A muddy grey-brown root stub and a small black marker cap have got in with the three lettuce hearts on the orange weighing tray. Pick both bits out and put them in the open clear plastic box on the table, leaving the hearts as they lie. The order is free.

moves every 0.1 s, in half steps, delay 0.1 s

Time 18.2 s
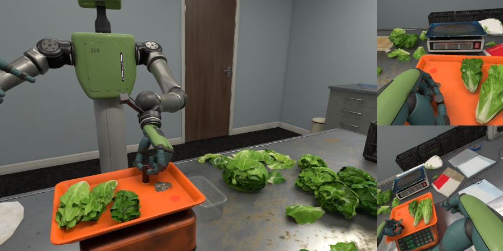C517 R392519399580559509496521402096t515488623i521606624m504606625r487607622l472604602e302538463 L471575390468586459422500562007t517470607i518439608m506457574r490460566l478461560e487547508

Lt500500499i500502499
Lt500497498i500504497m500500497r500500498l501500498
Lt501495497i501505496r500500497
Lm500500497l501500497
Lt501494498i501508497m500500497r500500497
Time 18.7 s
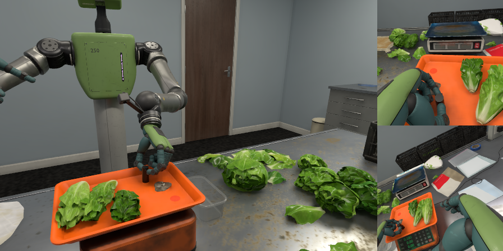C517 R392519399580559509496521402096t515488623i521606624m504606625r487607622l472604602e302538463 L471575390468586459422500562006t517468606i518439608m506457571r490460564l479461558e487547508

Li501508496m500500497r500500497l501500497
Lm500500497r500500497
hold
Lm500500497r500500497l500500498
L500492500
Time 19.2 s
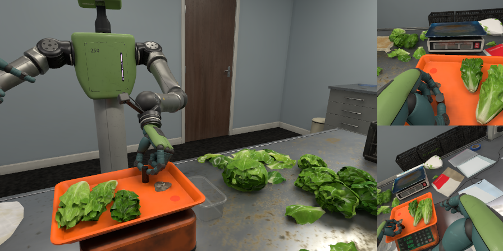C517 R392519399580559509496521402096t515488623i521606624m504606625r487607622l472604602e302538463 L471575390468586459422500562005t518468607i518440608m506457568r490460560l479461555e487547508

L502476500
L512462502500504498500m500499497r500499498l500499498e521482498
L525458508501510494500
L550464517504518489500
L577478526505524485500m500499499r499499499l500499499
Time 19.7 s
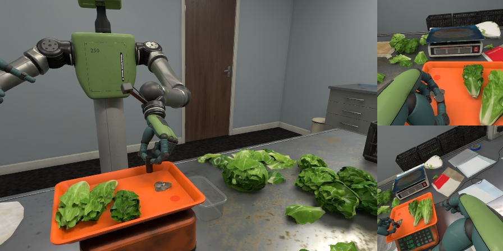C517 R392519399580559509496521402096t515488623i521606624m504606625r487607622l472604602e302538463 L477567392469588463426503568005t518468607i518440608m506456563r491459557l479460552e494543509

L588492530505528483500
L580508530505530483500
L571522525505532481500r500498499l500499500
L559540521505530481500
L548558516505528481500e521498520
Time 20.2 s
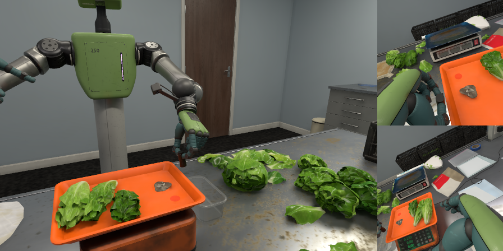C517 R392519399580559509496521402096t515488623i521606624m504606625r487607622l472604602e302538463 L497569399475593474447509584006t518468607i518440608m506455563r490458556l478458551e505540516

L536576512505526483500e510504514
L527576509502522486500
L515560507501514492500
L506536503501506496500
L502514500
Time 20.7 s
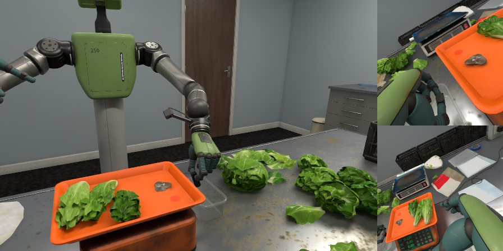C517 R392519399580559509496521402096t515488623i521606624m504606625r487607622l472604602e302538463 L504586402482597481465512593006t518468607i518440608m506455563r490457556l478458551e507542519

hold
hold
hold
L498512500
L498528500
L500542500
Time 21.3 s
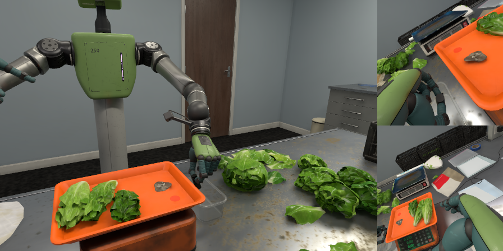C517 R392519399580559509496521402096t515488623i521606624m504606625r487607622l472604602e302538463 L504589402483597481465512593006t518468607i518440608m506455563r490457556l478458551e506543519

L502548500
L500546500
L500542500
L500534500
L500526500
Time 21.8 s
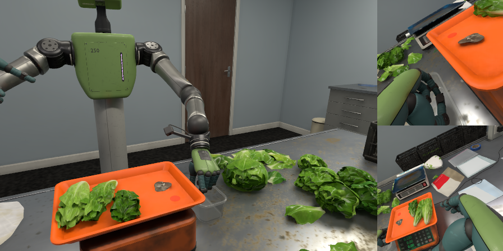C517 R392519399580559509496521402096t515488623i521606624m504606625r487607622l472604602e302538463 L504601402483597481465512593006t518468607i518440608m506455563r490457556l478458551e502546518

hold
L500504500
hold
hold
L500502500t500496498i501505498
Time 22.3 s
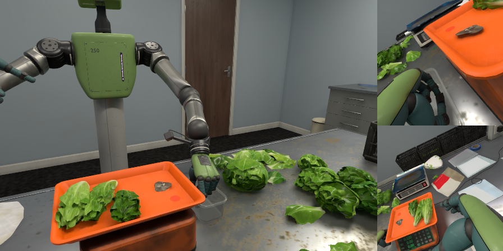C517 R392519399580559509496521402096t515488623i521606624m504606625r487607622l472604602e302538463 L504603402483597481465512593006t518468607i518440608m506455563r490457556l478458551e501547518

L500498500t500498499i500502499
L500480500t500501500i500499500
L500460500t500502500
L500438500t500503500i500498500
L498424500500498498500t500503500i500498500e526472503
L493416495504490499500t500506501i499494500m500501502r500501501l500501501
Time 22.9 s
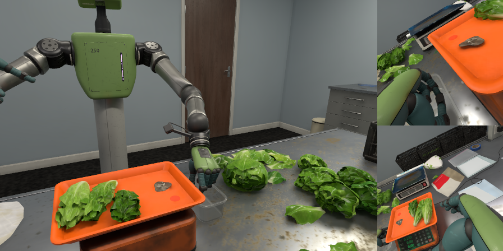C517 R392519399580559509496521402096t515488623i521606624m504606625r487607622l472604602e302538463 L504593402483597481465512593009t518471607i518438608m506455563r490457556l478458551e505543519

L488418490509478497500t499509500i499489499m500501505r500501502l500500503
L478434484511472498500t498511501i498485499m500500506r500501505l500501504
L471452479513468496500t498508501m500500506r500501504l501503504
L460466471515466496500t498505500i499494500m500500506r500501506l501502505
L450470461513466496500m500501505r500501505
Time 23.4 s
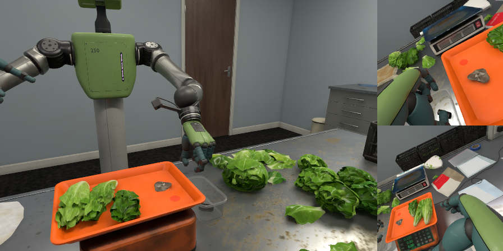C517 R392519399580559509496521402096t515488623i521606624m504606625r487607622l472604602e302538463 L500576399489598486447506585028t516482608i516423607m506455569r490459560l478460555e503537512

L439474453511468496500t500501499r500501505
L434480450511472496500r500500502l500500502
L444488460509480497500m500500501r500500501
L462492473504488499500e437454463
L484496485
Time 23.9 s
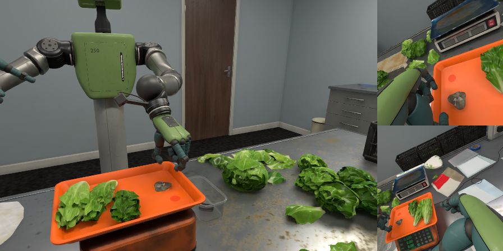C517 R392519399580559509496521402096t515488623i521606624m504606625r487607622l472604602e302538463 L485570387494600494426500567030t516484607i516422607m506456574r490460566l478461560e478523492

hold
hold
hold
L498512500
L498520498
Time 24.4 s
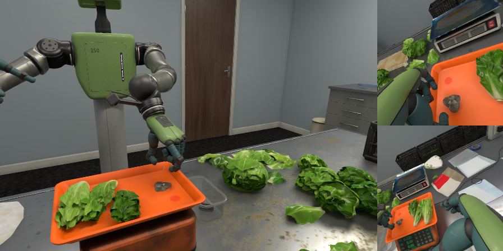C517 R392519399580559509496521402096t515488623i521606624m504606625r487607622l472604602e302538463 L483570386494600494425500566031t516484607i516422607m506456574r490460566l478461560e476522491

L498524498e489496496
L498526498e489494496
L499526496500500498500e485494495
L496528497e483496495
L498526498e485498495
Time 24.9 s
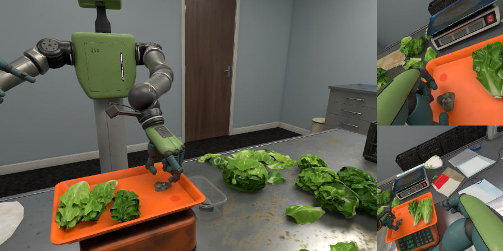C517 R392519399580559509496521402096t515488623i521606624m504606625r487607622l472604602e302538463 L483577385495600494425500566031t516484607i516422607m506456574r490460566l478461560e473521490

L500524500e488500498
L500520500
L500516500
L500510500
hold
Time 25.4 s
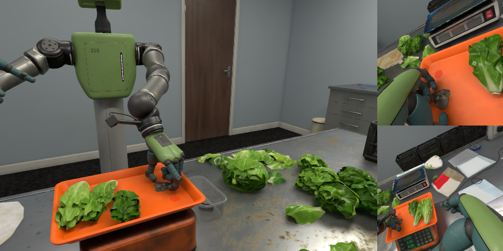C517 R392519399580559509496521402096t515488623i521606624m504606625r487607622l472604602e302538463 L483581385495600494425500566030t515484607i516422607m506456574r490460566l478461560e470521489

hold
Lt501495499i500505500
hold
Lt501495500
Lt501496500i501505500
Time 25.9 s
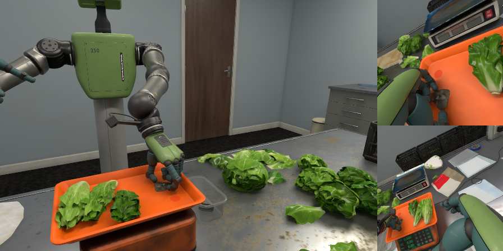C517 R392519399580559509496521402096t515488623i521606624m504606625r487607622l472604602e302538463 L483582385495600494425500566024t516480606i516426607m506456574r490460566l478461560e470521489

hold
Li500502500
Lt500501500m500500499l501500499
Lt500498500i500503499m500500497r500500497l501500497
hold
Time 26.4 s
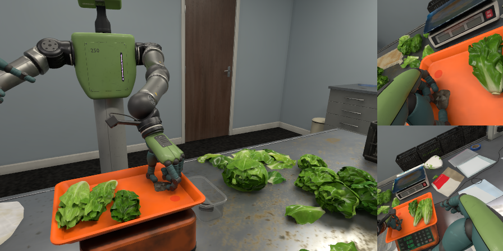C517 R392519399580559509496521402096t515488623i521606624m504606625r487607622l472604602e302538463 L483582385495600494425500566023t516480606i517428607m506456573r490460565l479461559e470521489

Lt500496499i500504499m500500497r500500497
Lm500500497r500500497l500500498
Lm500500497l500500498
Lm500500497r500500497l500500498
L502496500t500497500i501505499m500500497l500499498
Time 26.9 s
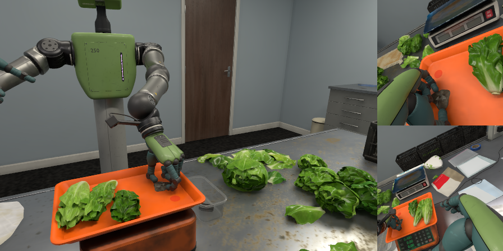C517 R392519399580559509496521402096t515488623i521606624m504606625r487607622l472604602e302538463 L483582385495600494425500566021t516479606i517428607m506456568r490460561l479461555e470521489

L502484500e518488501
L504468503m500500497r500499498l500499498
L507458505503502496500
L512458510504508490500m500499499l500499499
L520458516507514483500t500498499i500503499m500500501r499499500
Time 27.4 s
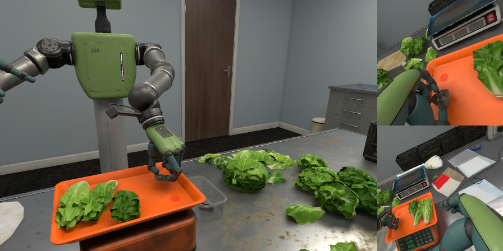C517 R392519399580559509496521402096t515488623i521606624m504606625r487607622l472604602e302538463 L484575386497600495426501567021t516479607i517429607m506456565r491459558l478459553e475518490

L532470526510516477500m500500502r499499501l500500501
L539486531512518476500m500500502r500499502
L550502539513518474500m500500502r500500502l501501502
L557512545511518473500
L554520542510520475500
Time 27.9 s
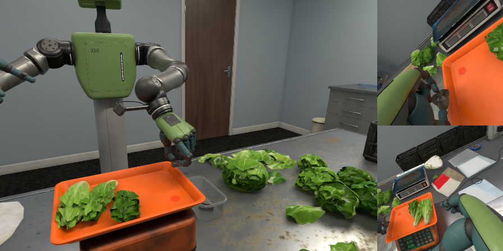C517 R392519399580559509496521402096t515488623i521606624m504606625r487607622l472604602e302538463 L497571396522597504441510580021t517478607i517429607m506456567r490459560l479460554e492518497

L546524537512520476500
L539530531512518476500
L537538531513518474500
L532546526510518475500
L528556523510516477500
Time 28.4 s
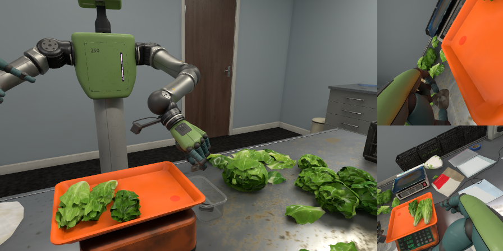C517 R392519399580559509496521402096t515488623i521606624m504606625r487607622l472604602e302538463 L508578404543590509457512589021t517478607i517429607m506456568r490459560l479460555e500521503

L521556518507514481500
L514544513504510489500
L507526507503504494500
L504512503
hold
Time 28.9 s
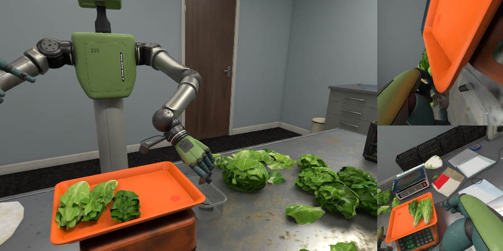C517 R392519399580559509496521402096t515488623i521606624m504606625r487607622l472604602e302538463 L513589408555583509467512594021t517478607i517429607m506456568r490459560l479460555e502527506

hold
hold
L498512500e496500497
L500528500e490506496
L500542500
L500548500
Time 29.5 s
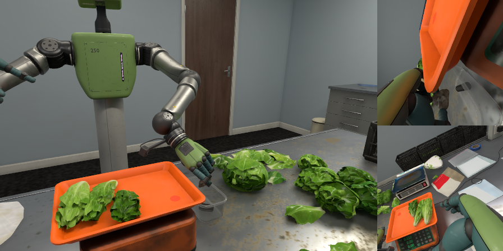C517 R392519399580559509496521402096t515488623i521606624m504606625r487607622l472604602e302538463 L513593408555583509467512594021t517478607i517429607m506456568r490459560l479460555e500528505

L498548500
L500540500
L500534500
L500524500
L500512500
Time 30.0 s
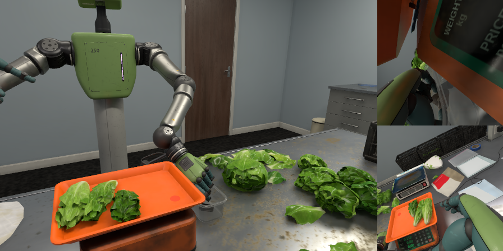C517 R392519399580559509496521402096t515488623i521606624m504606625r487607622l472604602e302538463 L513604408555583509467512594021t517478607i517429607m506456568r490459560l479460555e495533505

hold
L500500500
hold
Li500502500
Lt500499500i500501500
L500494500t500501500i500499500
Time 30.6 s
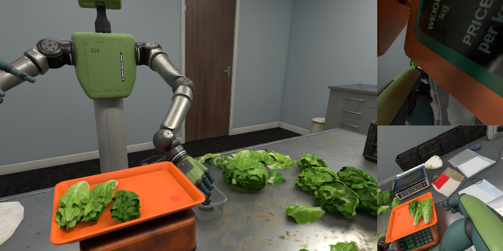C517 R392519399580559509496521402096t515488623i521606624m504606625r487607622l472604602e302538463 L513605408555583509467512594021t517478607i517429608m506456568r490459560l479460555e495534505

L500478500t500502500
L500460500t500503500i500498500
L500440500t499504500i499495500m500500501r500500501l500500501e532466506
L499424504498502502500t499505501i499494500m500500504r500501503l500500502e541458509
L494418523493504507500m500500505r500502503
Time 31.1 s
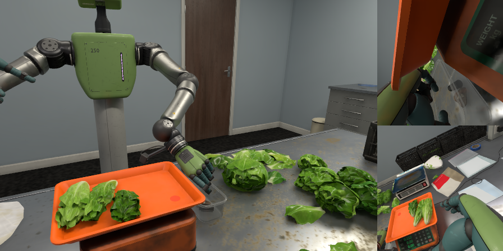C517 R392519399580559509496521402096t515488623i521606624m504606625r487607622l472604602e302538463 L513593408555584507468513594028t516483607i516424608m506456569r490459561l479460556e501527506

L486418544486508512500t500502500m500500504r500501503l500500502
L484420554479512515500m500500503r500500502l500500502
L484422556475516518500r500500502e583472584
L486428554477514518500r500500502
L487432551479512517500l500501501
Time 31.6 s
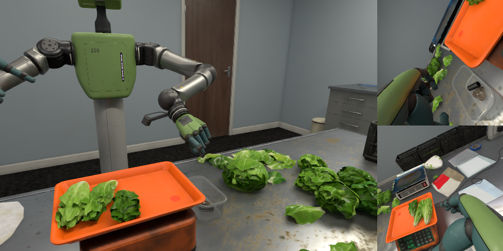C517 R392519399580559509496521402096t515488623i521606624m504606625r487607622l472604602e302538463 L508571421543589485475527593030t516485607i516422608m506456574r490460565l478460558e523520526

L487448538485510514500
L491464527490506508500
L496482511l501500501
L499496504
hold
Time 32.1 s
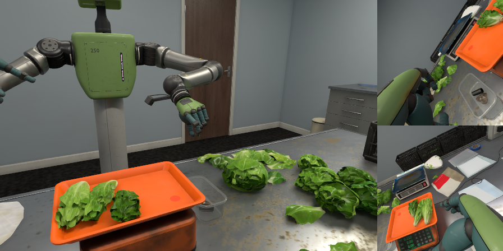C517 R392519399580559509496521402096t515488623i521606624m504606625r487607622l472604602e302538463 L506563427536590476478533592030t516485607i516422608m506456574r490460566l479461560e528518535

hold
hold
hold
hold
hold
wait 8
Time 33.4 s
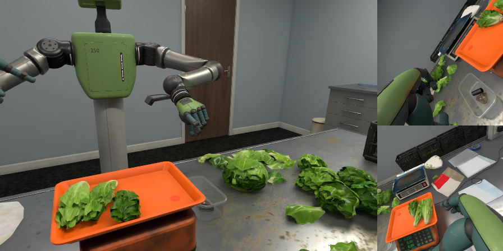C517 R392519399580559509496521402096t515488623i521606624m504606625r487607622l472604602e302538463 L506563427536590476478533592030t516485607i516422608m506456574r490460566l479461560e528518535

done
